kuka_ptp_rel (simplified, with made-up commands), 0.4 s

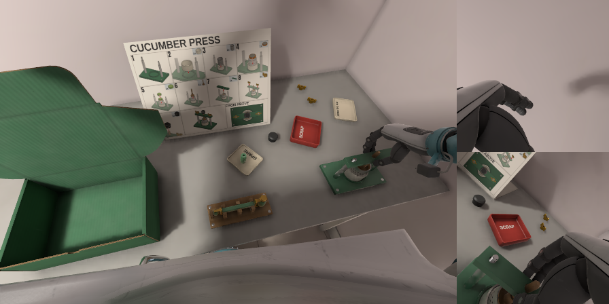R joints -36 52 38 131 56 -64 12, 336 -423 118, -1 1 -100, 100 6 -1, 22, tips 17 28 124, 23 65 126, 5 66 125. L joints 111 12 -45 78 47 -94 35, 580 61 601, 42 -11 -90, -87 22 -44, 96, tips 15 12 123, 21 -106 124, 4 -106 125. Torso joints 341. Base. Camera 125 -8 561, 52 -6 -85, -12 -99 0

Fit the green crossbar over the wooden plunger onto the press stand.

R: PTP_REL {A1 0.00, A2 -0.11, A3 -0.28, A4 -0.11, A5 -0.23, A6 0.23, A7 -0.07}
R: GRIP(6.9)
L: PTP_REL {A1 -0.01, A2 0.04, A3 0.02, A4 0.06, A5 0.01, A6 -0.03, A7 0.01}
